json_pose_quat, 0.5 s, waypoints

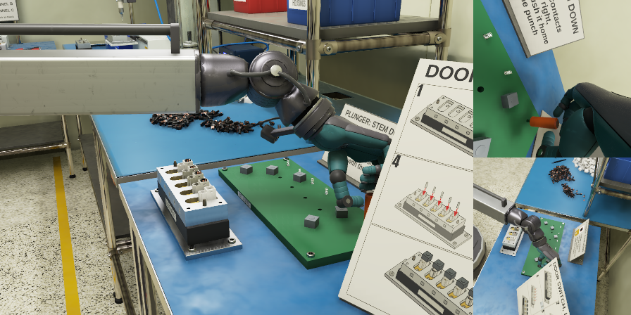R 899 -286 55, 0 -57 -82, 100 0 0, 10, tips 17 27 104, 17 68 105, 6 37 87, -9 31 78, -18 32 70. Base. Camera 504 -839 368, 31 89 -34, 94 -34 -4
{"arm": {"position": [0.899, -0.286, 0.055], "rotation": [0.213, 0.674, 0.675, -0.212], "gripper": 0.010, "thumb": [0.017, 0.027, 0.104], "index": [0.017, 0.068, 0.105], "middle": [0.006, 0.037, 0.087], "ring": [-0.009, 0.031, 0.078], "little": [-0.018, 0.032, 0.070]}, "base": [0.000, 0.000, 0.000]}

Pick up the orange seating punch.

{"arm": {"position": [0.899, -0.286, 0.049], "rotation": [0.213, 0.674, 0.675, -0.211], "gripper": 0.007, "thumb": [0.017, 0.031, 0.104], "index": [0.017, 0.065, 0.105], "middle": [0.006, 0.036, 0.086], "ring": [-0.009, 0.031, 0.077]}}
